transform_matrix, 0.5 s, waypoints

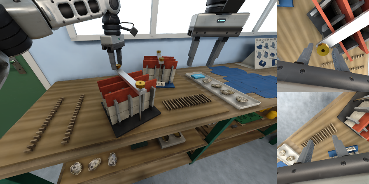R 455 -132 1118, 0 0 -100, -1 100 0, 50. L 531 184 1066, 0 0 -100, -99 11 0, 50. Base. Head 10 36. Camera 127 14 1213, 80 14 -58, 17 -99 0
right matrix: -1.000 -0.012 0.004 0.455 -0.012 1.000 -0.001 -0.132 -0.004 -0.001 -1.000 1.118; gripper: 0.050
left matrix: -0.114 -0.993 -0.002 0.531 -0.993 0.114 0.001 0.184 0.000 0.002 -1.000 1.066; gripper: 0.050
base: 0.000 0.000 0.000
head: 0.167 0.620

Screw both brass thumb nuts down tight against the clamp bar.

right matrix: -0.958 -0.286 -0.003 0.397 -0.286 0.958 -0.001 0.011 0.003 0.000 -1.000 1.133
left matrix: -0.112 -0.994 -0.003 0.531 -0.994 0.112 0.001 0.185 0.000 0.003 -1.000 1.066
head: 0.166 0.620
